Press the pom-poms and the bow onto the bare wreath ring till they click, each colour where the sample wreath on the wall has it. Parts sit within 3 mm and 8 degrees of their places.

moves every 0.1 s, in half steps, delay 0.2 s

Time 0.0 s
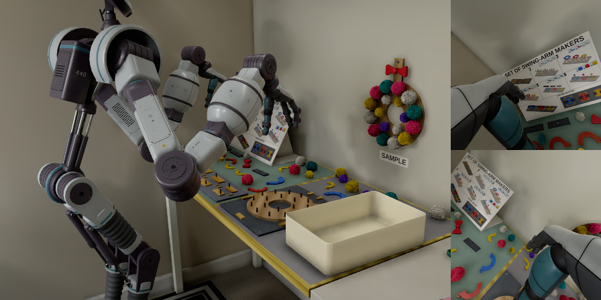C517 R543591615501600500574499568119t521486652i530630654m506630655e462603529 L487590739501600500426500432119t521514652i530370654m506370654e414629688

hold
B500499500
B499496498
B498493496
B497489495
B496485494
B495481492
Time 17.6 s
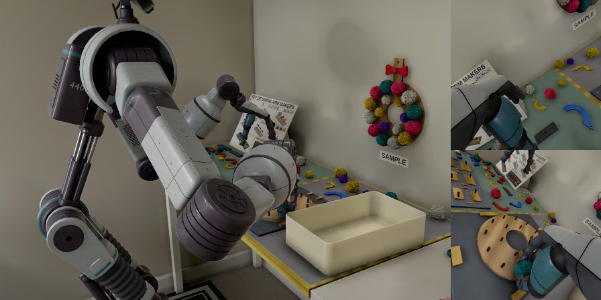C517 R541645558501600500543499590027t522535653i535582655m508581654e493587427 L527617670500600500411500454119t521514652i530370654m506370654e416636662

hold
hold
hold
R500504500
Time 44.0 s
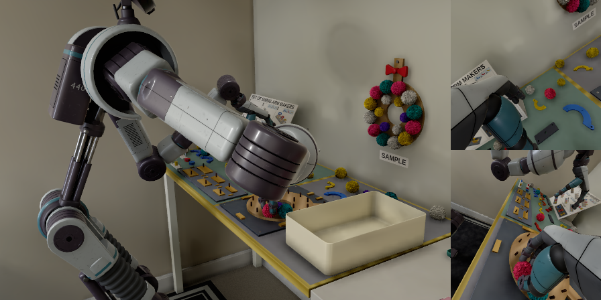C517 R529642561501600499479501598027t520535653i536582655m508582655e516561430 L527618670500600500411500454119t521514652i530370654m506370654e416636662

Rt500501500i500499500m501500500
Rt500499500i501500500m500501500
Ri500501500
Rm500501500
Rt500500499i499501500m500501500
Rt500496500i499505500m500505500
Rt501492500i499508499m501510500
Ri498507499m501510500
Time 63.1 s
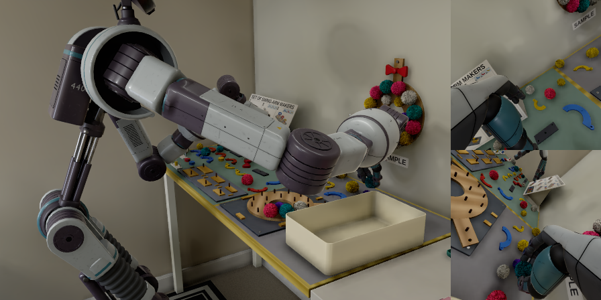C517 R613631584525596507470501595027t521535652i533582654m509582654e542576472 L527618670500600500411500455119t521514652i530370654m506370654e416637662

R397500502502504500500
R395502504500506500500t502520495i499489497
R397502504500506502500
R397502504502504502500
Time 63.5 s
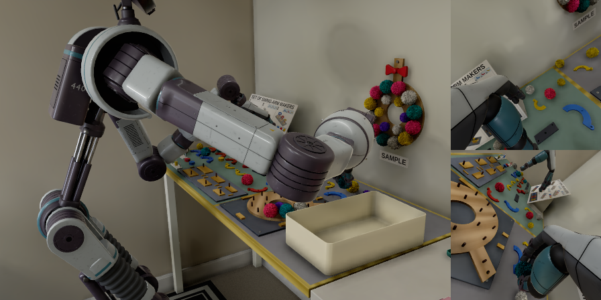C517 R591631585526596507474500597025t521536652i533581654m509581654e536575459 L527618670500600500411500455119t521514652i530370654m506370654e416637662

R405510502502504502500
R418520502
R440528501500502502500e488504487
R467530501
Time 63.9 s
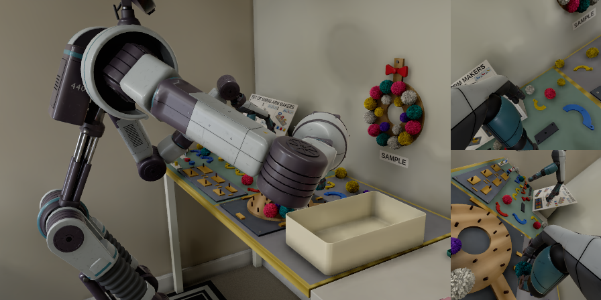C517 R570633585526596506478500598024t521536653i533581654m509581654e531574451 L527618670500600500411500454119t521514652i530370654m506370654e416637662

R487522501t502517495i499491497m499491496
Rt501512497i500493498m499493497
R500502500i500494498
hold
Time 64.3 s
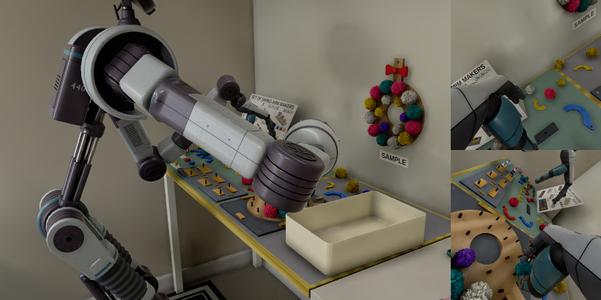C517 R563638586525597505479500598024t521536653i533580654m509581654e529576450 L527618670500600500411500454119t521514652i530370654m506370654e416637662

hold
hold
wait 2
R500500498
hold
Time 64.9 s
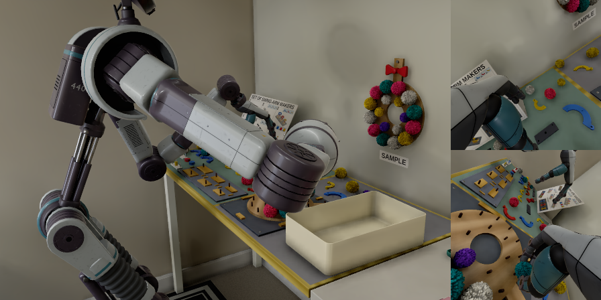C517 R563638586525597506478500598025t521535653i534581654m509581654e529576450 L527618670500600500411500454119t521514652i530370654m506370654e416637662

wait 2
R500502500t502518495i499491498m500491497
R500504500t502519494m500490496
R500506500t502521494i499489497m500488496
R500508500m499488496
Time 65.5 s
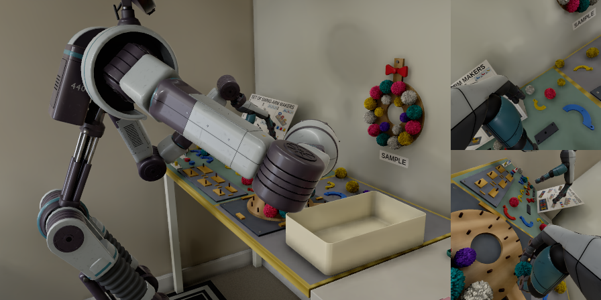C517 R563638585525597506478500598025t521535653i534581654m509581654e528576450 L527618670500600500411500454119t521514652i530370654m506370654e416637662

R500510498
R500510498
R500510498
R500514498500502500500t503522494i498489497
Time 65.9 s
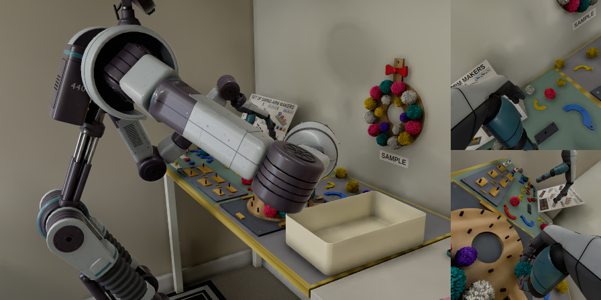C517 R563640585525597506478500598024t521536653i534580654m509580654e528576450 L527618670500600500411500454119t521514652i530370654m506370654e416637662

R500516498t504526492i498487496m499487495
R502512500t503521494i498490497m499489496
R502510500
R500510500t503522494
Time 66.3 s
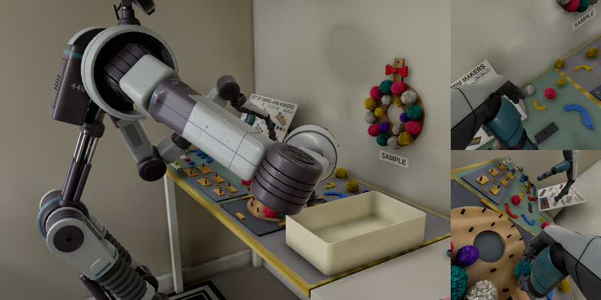C517 R563642585525597506479500598025t520535653i534580654m509580654e528577449 L527618670500600500411500454119t521514652i530370654m506370654e416637662

R500516498t504526492i498487496m500487495
R500520498t504530490i498486495m500486494
R502522498t504533489i498484495m500484494
R502526498i498485496
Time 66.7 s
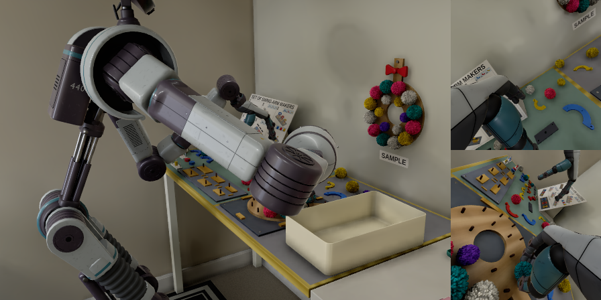C517 R563643585525597506479499598027t520533653i534581654m508580654e527578450 L527617670500600500411500454119t521514652i530370654m506370654e416637662

R500530498t504534488
R504502501500500500500m500484494 L504502501
R502502498
hold
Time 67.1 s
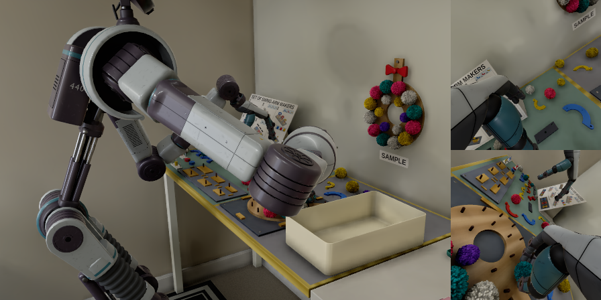C517 R563643585526596506479499598028t520532653i534581654m508581654e527578450 L527617670501600500411500455119t521514652i530370654m506370654e416637662

hold
hold
hold
R502502500
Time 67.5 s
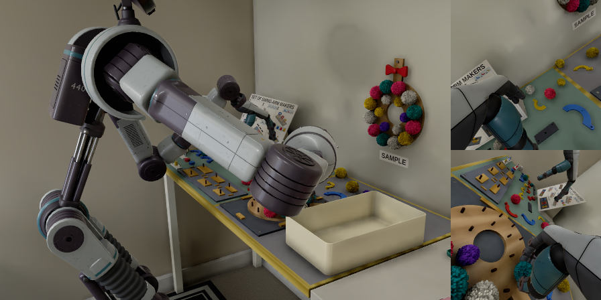C517 R563642585526596506479499598029t520533653i534581655m508582655e527578449 L527618670500600500411500454119t521514652i530370654m506370654e416637662

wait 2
R500502500
hold
Rt502518496i498491498m500491497
Rt501500500i500499500m500499500
Rt500499500i500501500m500501500
hold
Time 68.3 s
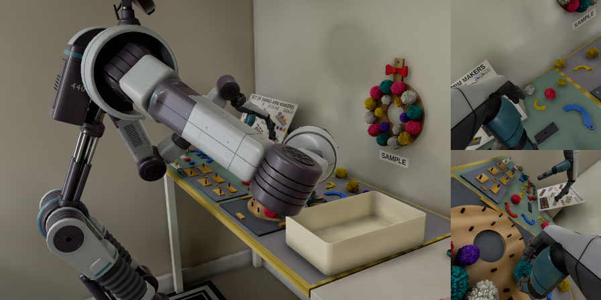C517 R563642585526596506479499598030t520531653i534582655m508582655e527578449 L527618670500600500411500454119t521514652i530370654m506370654e416637662

Rt500501500i500501500m500501500
Rt500500499i500501500m500501500
Rt500496500i500505500m500505500
Rt500494499i499508499m501508499
Rt501496500i499506499m501508499
Rt501499500i499502500m501502500
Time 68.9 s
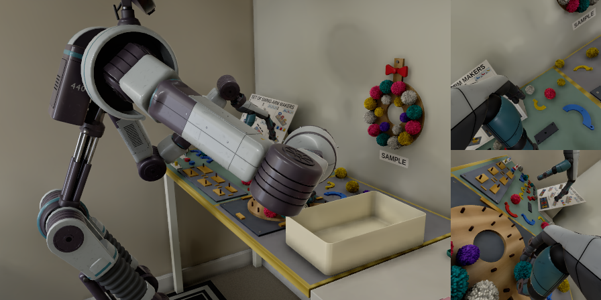C517 R563642585526596506479499598036t520528653i535585655m508585655e527578449 L527618670500600500411500454119t521514652i530370654m506370654e416637662

R500492500t501501500i500499500m500499500
R500478498498500502500t500502500
R509462498498498502500i500499500m500499500
R523450499
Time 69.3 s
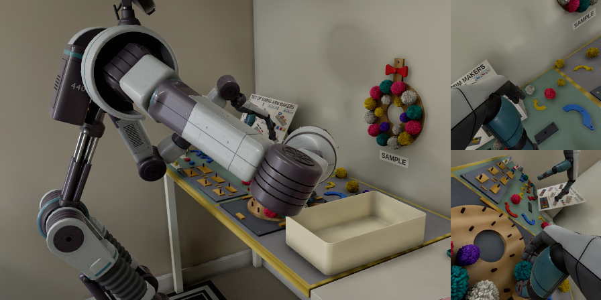C517 R563642585526596506479499598045t521525653i534591655m509591655e527578449 L527618670500600500411500454119t521514652i530370654m506370654e416637662

R548454498500496500500t500502500i500497500m500497500
R577472496500494500500t500503500i500499500m500498500
R597488495500492500500t501513498i499494499m500494498
R601498496500492500500t500501500i500498500m500498500
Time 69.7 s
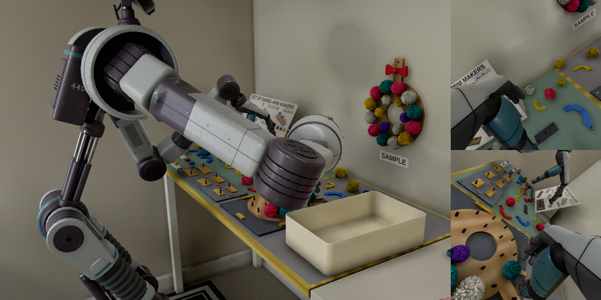C517 R568633585525597506477500597042t521527653i534589654m509589654e530574450 L527618670500600500411500454119t521514652i530370654m506370654e416637662

R599502495500492500500t500505499i500497499m500497499
R599502495500494500500t500495501i500501501m500501501
R595500494500494498500t500497501e526502542
R585504496498494498500e526500542
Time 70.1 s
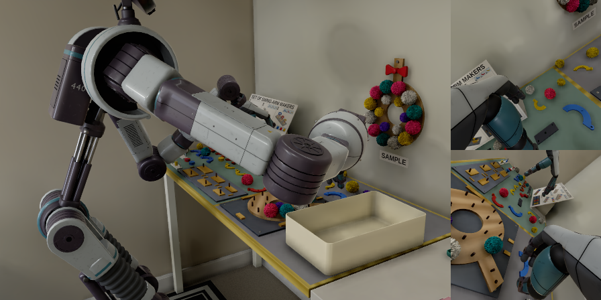C517 R589632584524597508471500596032t522533652i534585654m509585654e534575457 L527618670500600500411500454119t521514652i530370654m506370654e416637662

R566508498498496500500
R546512498500498500500
R525510497500498498500
hold
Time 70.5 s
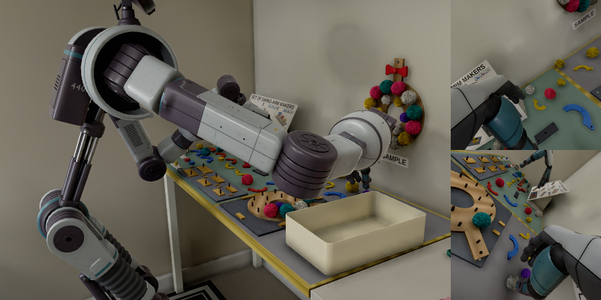C517 R607632583524597509467500594036t521530653i533586655m509586654e539576466 L527618670500600500411500454119t521514652i530370654m506370654e416637662

hold
hold
hold
R502518500
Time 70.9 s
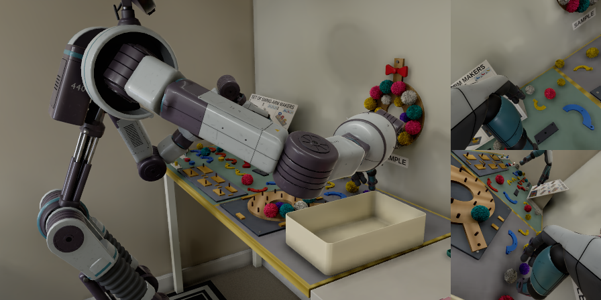C517 R611634582524597509466499594036t521530653i533586655m509586654e540577468 L527618670500600500411500454119t521514652i530370654m506370654e416637662

R502536500t500503500i500497500m500498500
R502556500t500506500i500494500m500495500
R502562500i500494500
R500552500t500505500i500494500m500495500
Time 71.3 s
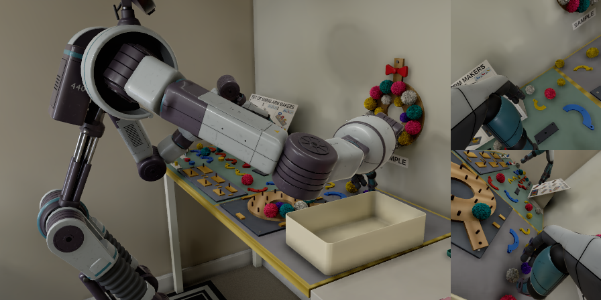C517 R611637583524597509466500594035t521530653i533585655m509586654e540578469 L527618670500600500411500454119t521514652i530370654m506370654e416637662

R500534500t500504500i500494500m500495500
R498516500t500504500i500493500m500495500
Rt500501499i500498499m500500499
R500506498t501507498i500498499m500500499
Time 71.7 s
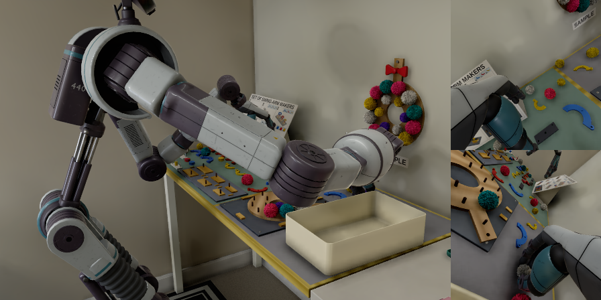C517 R611648583524597509466499594021t521536653i533578655m509579654e538583471 L527618670500600500411500454119t521514652i530370654m506370654e416637662

Rt501511497i499497498m500498499
Rt501512497m500497499
Ri499496499
R500500500t501510498
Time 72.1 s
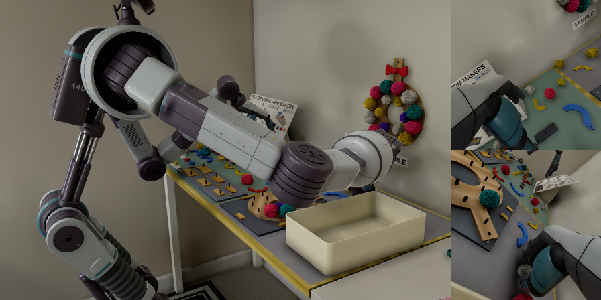C517 R611648583525597509466499594020t521537653i534576655m509579653e538583471 L527618670500600500411500454119t521514652i530370654m506370654e416637662

R500484500t501509498m500496500e505486497
R496464499e506478491
R485438501500502500500t501509498i499494498m500495499e504472480
R464430504t501506499i500495499m500496499
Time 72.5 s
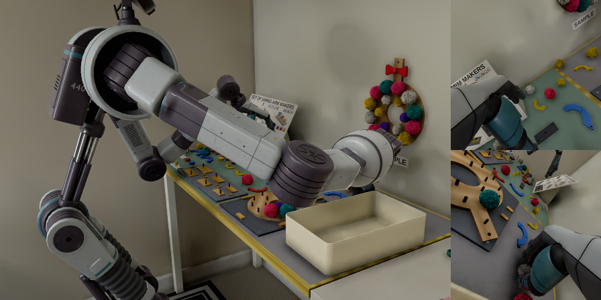C517 R611648583524597509466500594018t522539653i533576655m509579654e538582470 L527618670500600500411500454119t521514652i530370654m506370654e416637662

R438438505500504500500i500496499
R414456508500506500500m500497499
R400478509500506502500t501508498
R394492509500506502500t501509498i499496499
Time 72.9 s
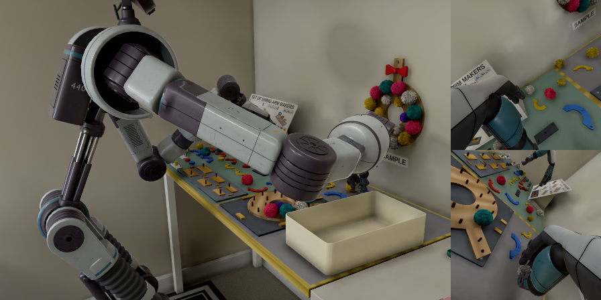C517 R604634583525596508468500595018t522538653i534575655m509578654e538577464 L527618670500600500411500454119t521514652i530370654m506370654e416636662

R392500509500506502500t501510497i499495498m499496498e480490461
R394500509502506500500
R394502509502506500500t501511497i499494498m500495498 L500500500
R395506510502506502500
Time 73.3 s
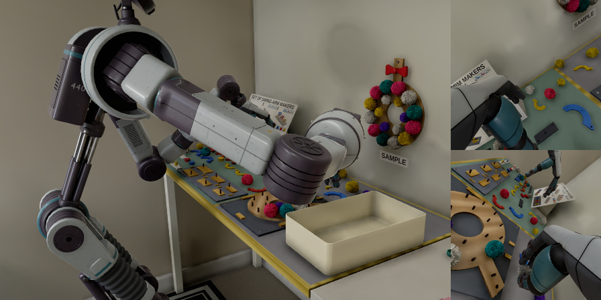C517 R581631585525597506473501596017t522539653i534575655m509578654e533574455 L527618670500600500411500454119t521514652i530370654m506370654e416637662

R406518508500504502500
R423530508500504502500
R450536505
R477532503
